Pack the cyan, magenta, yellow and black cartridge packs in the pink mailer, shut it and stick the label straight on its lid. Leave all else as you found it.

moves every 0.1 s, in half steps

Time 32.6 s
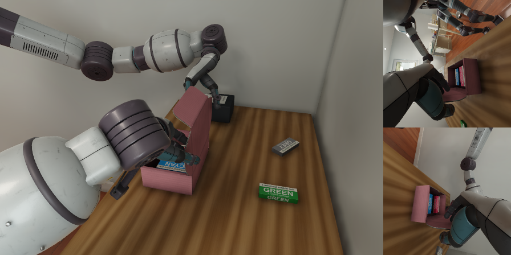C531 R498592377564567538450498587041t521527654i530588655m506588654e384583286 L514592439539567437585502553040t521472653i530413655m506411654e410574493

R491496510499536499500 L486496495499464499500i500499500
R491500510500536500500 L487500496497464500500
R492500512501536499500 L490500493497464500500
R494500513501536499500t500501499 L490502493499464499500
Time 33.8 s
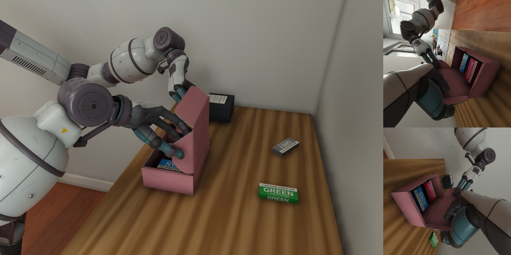C531 R494591382573567487520498598032t522532652i530583654m506586653e376596293 L508591436571567478529501596041t521473654i530412655m506412655e384598503

R498500520499528499500i500505501 L489500485500474500500
R497500521499528499500t500495501 L488500484500474500500t500496499
R497502524499526501500 L486502479500476500500
R496502529499524501500 L483500477500478500500
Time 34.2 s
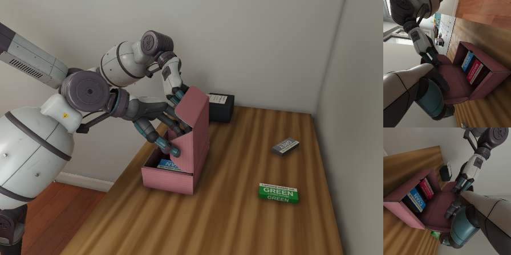C531 R493591386569567473538498592043t521525654i530588655m506588654e376602304 L505592433574567491511502599039t522472653i530412655m506412655e379602502

R497502530497516500500t501502500 L485500475500484500500
R497504524 L488500481
R499504499500492500500t501503500 L500502500500510500500t500498500
R499502472501476501500t501504500 L513502525500524500500
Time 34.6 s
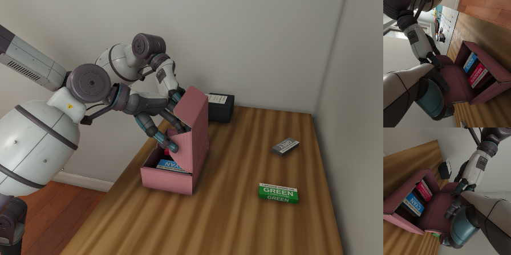C531 R492591389568567469543499590043t521525654i530588655m506588655e377603309 L503592430574567494506502600039t521472653i530412655m506412655e378604501

R498496455503464500500t501505500 L519496539499536501500
R492488452507464501500 L513490542494536503500t500499500
R468466455521490500500 L491466554483510509500
R447446454534522501500t500501499e443532483 L475448566473478518500t500501500
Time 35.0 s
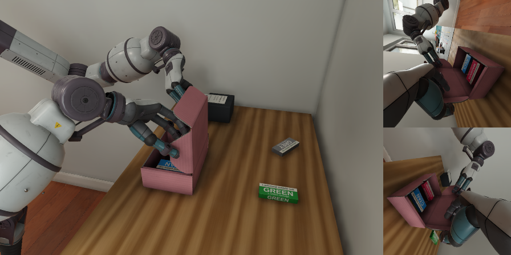C531 R490588381572568486526493596039t522529654i530588655m506588655e373598293 L505589438570568477524507597038t522470653i530412655m506412655e381598507

R459448447540540504500t500499499e440550513 L495448568466460523500t500502500
R488470457530530503500 L512470546475468515500
R506496476 L516496518489486509500
R508506494
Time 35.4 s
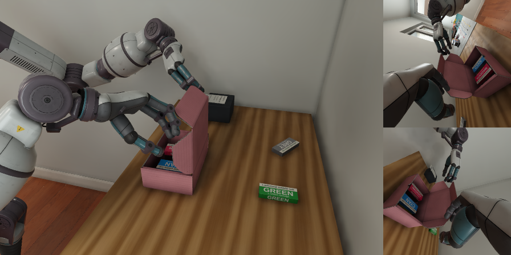C531 R485582373568572487543474587040t522528653i530588655m506588655e364605295 L504582448566572479503525597040t521472653i530412655m506412655e377599509

L504502498
hold
hold
hold
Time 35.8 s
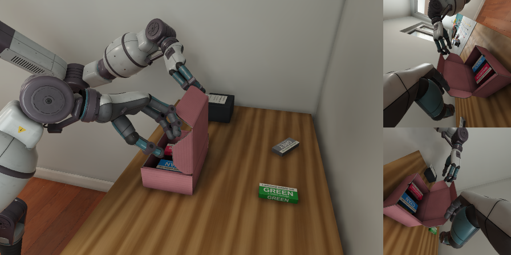C531 R485582373568572487543475587040t522528653i530588655m506588655e365605295 L505582448566572479503525597040t521472653i530412655m506412655e377599509

R501502499
R503498494503502500500t500497500i500503500m500502500 L503498503499498501500t500502500i500498500m500498500
R508490480510510501500t500495500i500505500m500505500 L513490515492488506500t500505500i500495500m500495500
R517482461521522503500 L527482527482476511500
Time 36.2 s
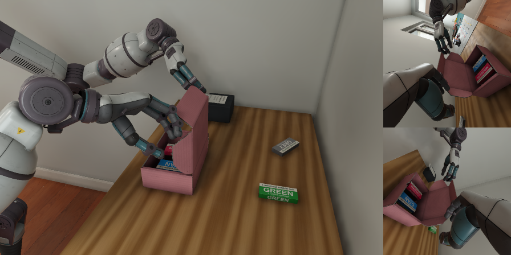C531 R486581372568572487546472585045t522526653i530591655m506591655e364606295 L506581449565573479500527596044t521474653i530410655m506410655e378599509

R527486446531532504500 L544486535474466517500
R536496443538540502500i500501500 L551496533470460521500
R535506459541542502500 L546504520467456521500
R529512480540544504500 L533508506467454521500
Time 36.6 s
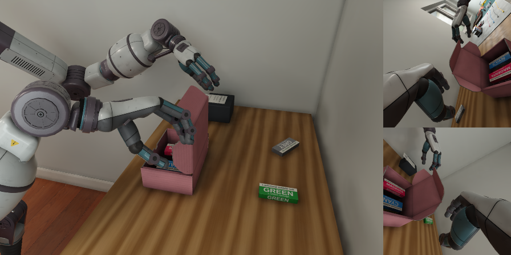C531 R492580361562578490565455561050t522523653i530593655m506593655e360612304 L515580455560578480471544585050t521477653i530407655m506407655e379600504

R522514496540544504500 L521512495464454522500
R521516503540544504500e491530581 L518512489464456522500e490538440
R522516506540544504500e499512540 L516516485464456522500e491540430
R522514506538546502500e506500517 L517514481467456521500e494536424
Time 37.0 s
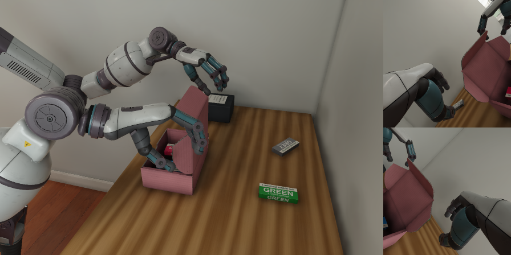C531 R496583361557582496580446524050t522523653i530593655m506593655e359618319 L519583454553582478440555558050t521477653i530407655m506407655e378607493

R520516508538546502500e510498512 L516518479467456521500e495534417
R520516508538542502500e515494508 L515516484467456521500
R517514508536538503500e519492503 L512516487471460520500
R514510505530532503500e518490498 L509512490475466515500e499514448
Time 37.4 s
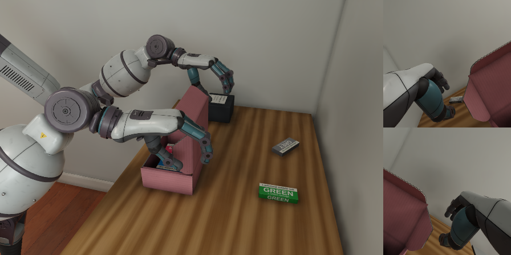C531 R500586363554584502583447484050t522523653i530593655m506593655e362617321 L522586450547584473419554524050t521477653i530407655m506407655e378613477

R504506504524526500500e514490494 L504508493481472512500e493508480
R497504503520522499500e507494493 L497504500482476511500e491508489
R492504503520522499500e504496496 L493502502481478509500e490510488
R492504503521524500500e506496500 L492502500479478508500e488508495
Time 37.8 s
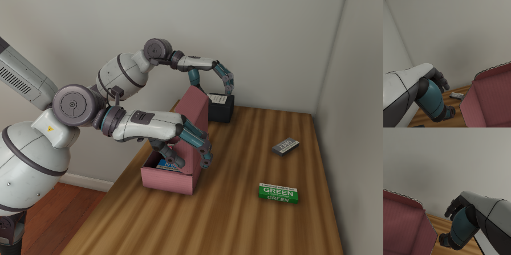C531 R501587364555583507578451462050t522523653i530593655m506593655e364616320 L522588450546583469412548501050t521477653i530407655m506407655e376614473

R492504503524524500500e507496501 L494504500481476509500e489506501
R492502506521522500500e508496500 L493504499481476509500e489506503
R491502513514516499500e508496500 L487504494486484506500e487506505
R491500522508508500500e508496500 L480500487493492505500e485506513
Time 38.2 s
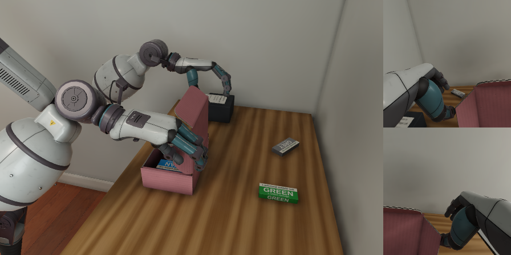C531 R499588365557582511571458444050t522523653i530593655m506593655e365615320 L520588449546582465411542482050t521477653i530407655m506407655e374616473

R490500529503498500500e504498498 L475500480497502503500e486502530
R492500530501488501500t500499501 L476500476499510501500e489498533
R496500529500482503500 L482500478501516501500e496494531
R500500524500480506500 L489500476500520503500e504490528
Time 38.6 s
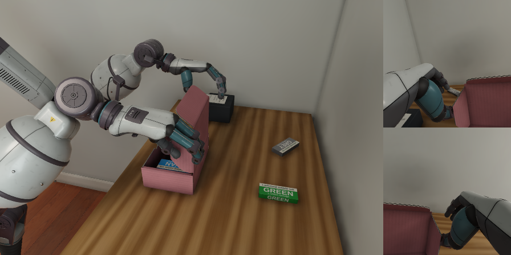C531 R497588371556582515575459447050t521523653i530593655m506593655e366614319 L515588444543582462410541486050t521477653i530407655m506407655e372616479

R504502520500480506500 L493500480502522504500t501501500
R505500518503478506500 L495502479500524506500
R505500518503476506500 L496502478499526507500
R508500518505472507500 L499502477499528507500
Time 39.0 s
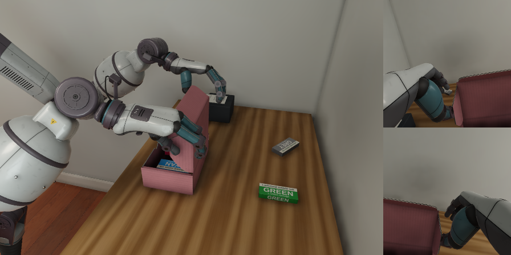C531 R498588376549584524583462459050t521522654i530593655m506593655e367612315 L513589440533584456407537502050t521477653i530407655m506407655e375612485

R511502518506470508500 L500500479499530510500
R511502518507468507500t502500500 L500502479499532510500t502501501
R511502518507468507500 L502502480498532509500
R511502515507468504500e515472460 L502502480496532507500t503500501
